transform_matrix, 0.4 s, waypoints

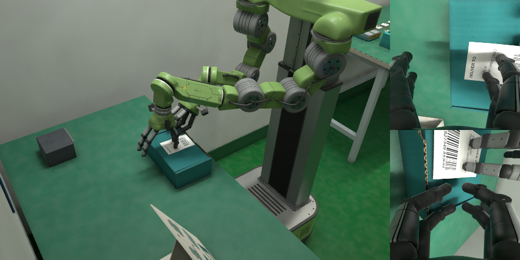R 523 -97 895, 73 10 -68, 67 9 73, 15, tips 19 -12 144, 18 19 147, -18 19 146, -18 -6 143. L 627 -32 905, 13 0 -99, -99 4 -13, 126, tips 18 71 148, 18 -74 147, -18 -74 146, -18 58 151. Base. Camera 1136 932 1830, -45 -65 -62, -83 56 1
right matrix: -0.134 0.672 0.729 0.523 0.991 0.093 0.096 -0.097 -0.004 0.735 -0.678 0.895; gripper: 0.015; thumb: 0.019 -0.012 0.144; index: 0.018 0.019 0.147; middle: -0.018 0.019 0.146; ring: -0.018 -0.006 0.143
left matrix: -0.036 -0.991 0.130 0.627 -0.999 0.036 -0.001 -0.032 -0.004 -0.130 -0.992 0.905; gripper: 0.126; thumb: 0.018 0.071 0.148; index: 0.018 -0.074 0.147; middle: -0.018 -0.074 0.146; ring: -0.018 0.058 0.151
base: 0.000 0.000 0.000

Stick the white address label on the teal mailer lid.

right matrix: -0.136 0.672 0.728 0.524 0.991 0.095 0.097 -0.098 -0.003 0.734 -0.679 0.880; gripper: 0.031; thumb: 0.017 -0.027 0.149; ring: -0.018 -0.037 0.150
left matrix: -0.037 -0.993 0.114 0.583 -0.999 0.037 -0.007 -0.027 0.003 -0.114 -0.993 0.888; thumb: 0.018 0.073 0.147; ring: -0.018 0.084 0.143
